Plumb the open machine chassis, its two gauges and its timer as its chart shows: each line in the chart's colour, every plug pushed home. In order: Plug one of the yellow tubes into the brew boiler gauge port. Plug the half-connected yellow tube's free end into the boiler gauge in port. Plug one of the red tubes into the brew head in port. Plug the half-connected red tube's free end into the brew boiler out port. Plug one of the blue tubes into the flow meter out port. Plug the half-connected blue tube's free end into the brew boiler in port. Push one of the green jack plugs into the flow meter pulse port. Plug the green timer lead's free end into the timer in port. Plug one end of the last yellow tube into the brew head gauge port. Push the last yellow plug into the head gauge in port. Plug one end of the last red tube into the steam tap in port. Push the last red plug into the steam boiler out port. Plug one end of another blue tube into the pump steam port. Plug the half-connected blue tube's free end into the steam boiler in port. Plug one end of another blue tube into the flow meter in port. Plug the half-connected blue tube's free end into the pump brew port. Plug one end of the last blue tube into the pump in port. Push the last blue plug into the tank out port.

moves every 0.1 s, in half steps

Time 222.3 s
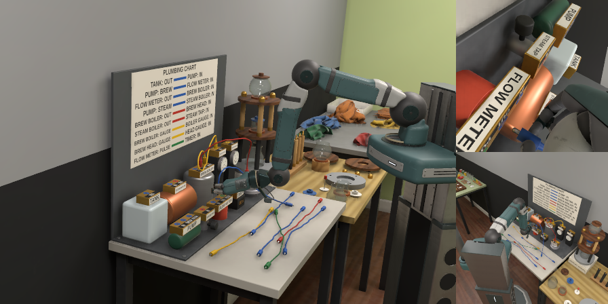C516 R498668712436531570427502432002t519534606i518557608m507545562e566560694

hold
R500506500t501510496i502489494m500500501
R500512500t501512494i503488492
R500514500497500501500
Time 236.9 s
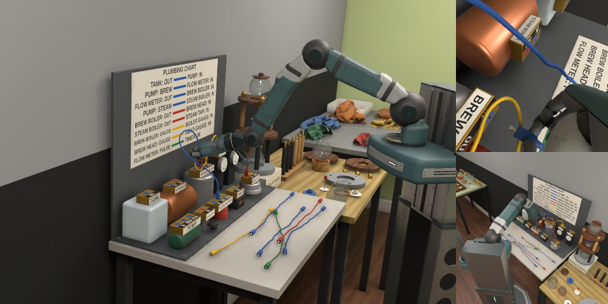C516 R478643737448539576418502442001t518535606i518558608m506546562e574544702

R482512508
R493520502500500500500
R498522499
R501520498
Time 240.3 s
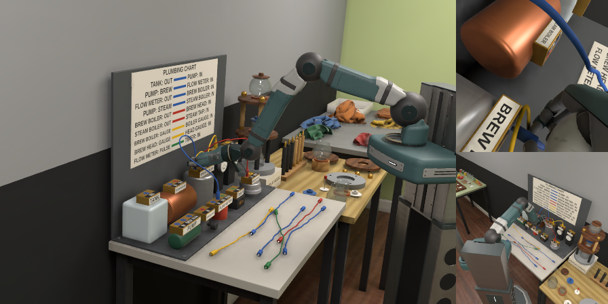C516 R476652738445531577419503441000t516536606i518558609m506546562e570554703

hold
hold
hold
hold
R506520502
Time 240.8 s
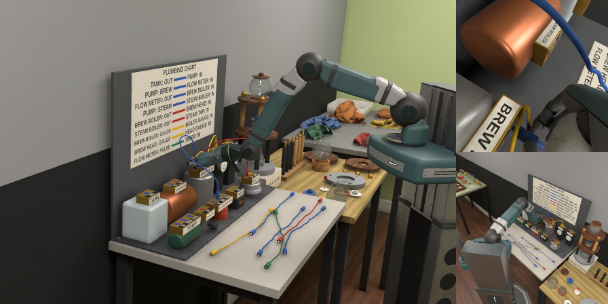C516 R476652738445531577419503441000t516536606i518558609m506546562e570554703

R507526503
R509530504
R509532505
R509536505
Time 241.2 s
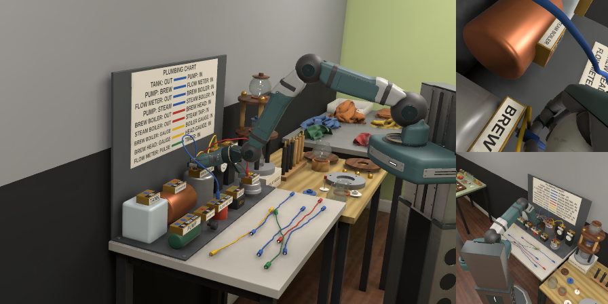C516 R477653738445530578419502441000t515537605i518558609m506546562e569556703

R510538506500500496500
hold
R509528504
hold
hold
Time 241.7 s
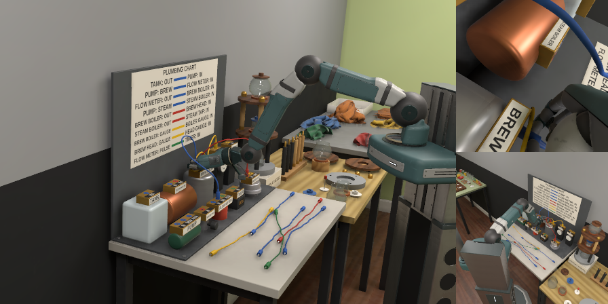C516 R477654738445531578419502442000t515538605i518560609m506546562e569557704

R504518501
R501508498
R499500497
R497494497
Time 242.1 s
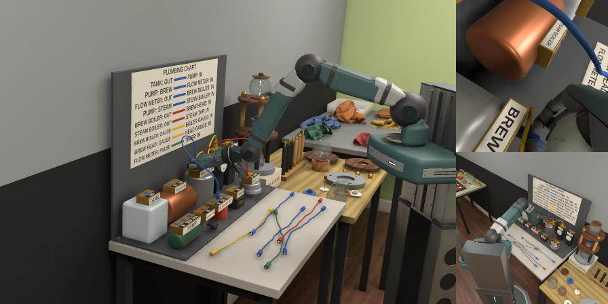C516 R477654738445532577419503441000t516538606i518559609m506546562e570556703

R497494497
hold
R498496499
R499496497
hold
Rt503519488i505479485m500499503
Rt501503496i501495494m500499506
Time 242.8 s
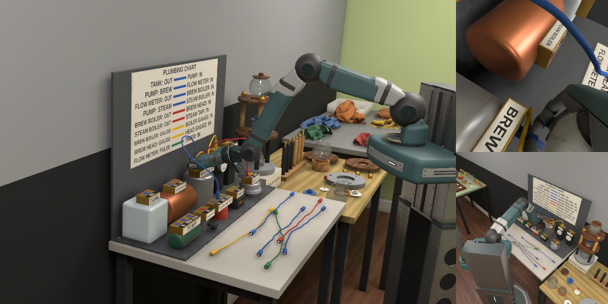C516 R476654738445532577419504441000t517537606i518558609m506545563e570555703

R498496499t500492500i499507499m500499509
Rt500490501i499510499m500499509
R500498500500500500500t500490502i499511501
Rt500495501i499508501m500500502
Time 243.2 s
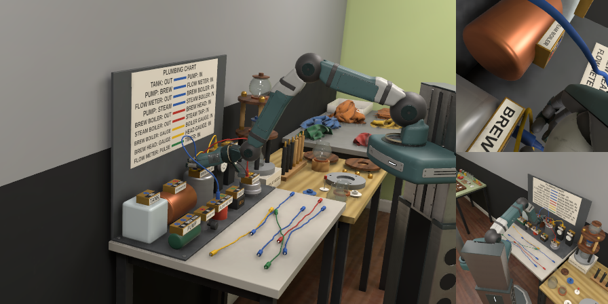C516 R476653737445531577419504441013t517527607i517567607m507544574e570555703

Rt500500499m500500501
Ri500501500
Rt500506498i501494498m500500499
R503500499t501511497i502489496m500500497
